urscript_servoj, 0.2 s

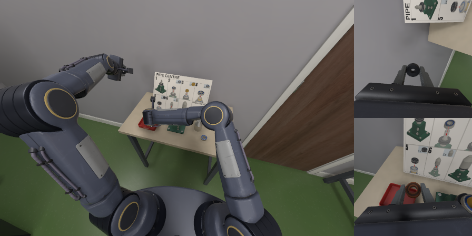R joints -30 70 30 73 77 -55 92, 581 218 124, 75 15 -65, 19 -98 0, 41. L joints -12 21 -30 76 -1 23 63, 663 398 364, 83 15 -53, -55 19 -81, 34. Torso joints 479. Base. Head 7 48. Camera 51 11 691, 66 8 -75, 12 -99 0
servoj([-0.5209, 1.2214, 0.5290, 1.2706, 1.3447, -0.9636, 1.6107]) # right
rq_move(161) # right
servoj([-0.2114, 0.3599, -0.5166, 1.3253, -0.0131, 0.4026, 1.1034]) # left
rq_move(175) # left
set_torso([0.479])
set_base([0.000, 0.000, 0.0000])
set_head([0.1216, 0.8420])

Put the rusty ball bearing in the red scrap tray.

servoj([-0.6238, 1.3870, 0.5076, 1.0486, 1.3602, -1.0342, 1.6349]) # right
rq_move(252) # right
servoj([-0.2125, 0.3595, -0.5169, 1.3257, -0.0138, 0.4022, 1.1040]) # left
rq_move(202) # left
set_base([0.000, 0.000, 0.0005])
